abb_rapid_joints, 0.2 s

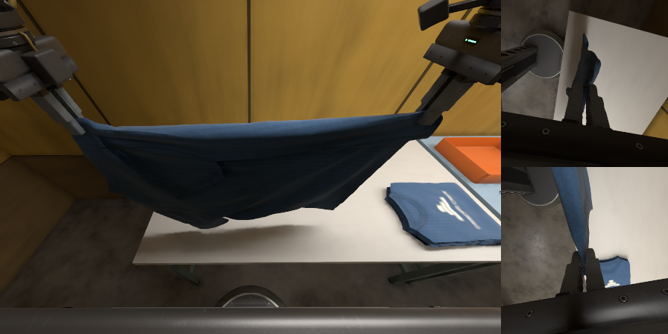R joints 162 35 -129 113 -81 54 -119, 393 -308 1349, 0 0 -100, 100 1 0, 6. L joints 163 37 -130 117 -77 52 66, 387 313 1332, 0 0 -100, 100 1 0, 7. Torso joints 813. Base. Head 0 48. Camera 129 0 1507, 67 0 -74, 0 -100 0
T_ROB_R: MoveAbsJ [162.3,35.0,-129.3,113.3,-80.7,53.9,-118.7], vmax, fine, tool0;
T_ROB_R: g_MoveTo 6.1;
T_ROB_L: MoveAbsJ [162.8,37.0,-130.4,117.4,-77.3,52.1,65.8], vmax, fine, tool0;
T_ROB_L: g_MoveTo 6.5;
Set_torso [812.6];
Set_base [0.0,0.0,0.0];
Set_head [-0.1,48.1];

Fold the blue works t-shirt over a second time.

T_ROB_R: MoveAbsJ [163.0,35.5,-128.9,114.3,-81.0,54.4,-118.2], vmax, fine, tool0;
T_ROB_R: g_MoveTo 7.2;
T_ROB_L: MoveAbsJ [163.2,38.1,-129.7,119.5,-77.1,51.9,68.0], vmax, fine, tool0;
T_ROB_L: g_MoveTo 7.2;
